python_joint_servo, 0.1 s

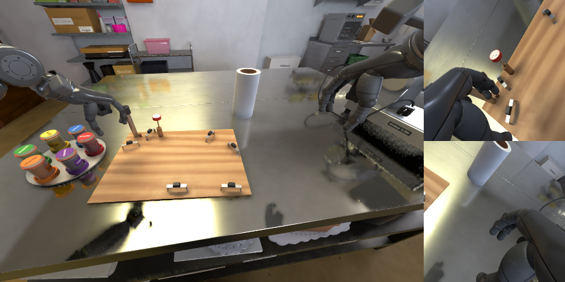R joints 132 62 -79 111 -90 97 -131, 457 -275 249, 0 0 -100, 100 -1 0, 61, tips 15 9 124, 24 85 125, 6 84 125, -10 40 66, -21 39 59. L joints 117 63 -87 91 97 -72 2, 564 319 147, 0 1 -100, -88 47 1, 61, tips 15 -9 125, 24 -84 125, 7 -85 125, -10 -40 66, -21 -39 60. Torso joints 176. Base. Head 0 30. Camera 171 0 416, 76 0 -65, 0 -100 0
right.servo_j([2.300, 1.084, -1.386, 1.943, -1.572, 1.687, -2.283])
right.gripper.move(0.061)
right.move_thumb(0.015, 0.009, 0.124)
right.move_index(0.024, 0.085, 0.125)
right.move_middle(0.006, 0.084, 0.125)
right.move_ring(-0.010, 0.040, 0.066)
right.move_little(-0.021, 0.039, 0.059)
left.servo_j([2.039, 1.092, -1.511, 1.586, 1.692, -1.252, 0.027])
left.gripper.move(0.061)
left.move_thumb(0.015, -0.009, 0.125)
left.move_index(0.024, -0.084, 0.125)
left.move_middle(0.007, -0.085, 0.125)
left.move_ring(-0.010, -0.040, 0.066)
left.move_little(-0.021, -0.039, 0.060)
torso.move(0.176)
base.move(0.000, 0.000, 0.000)
head.move(0.000, 0.529)

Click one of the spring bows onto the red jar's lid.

right.move_middle(0.007, 0.084, 0.125)
left.servo_j([2.036, 1.087, -1.502, 1.599, 1.704, -1.254, 0.023])
left.move_middle(0.006, -0.084, 0.125)
left.move_ring(-0.010, -0.040, 0.065)
left.move_little(-0.021, -0.039, 0.059)
head.move(0.001, 0.528)
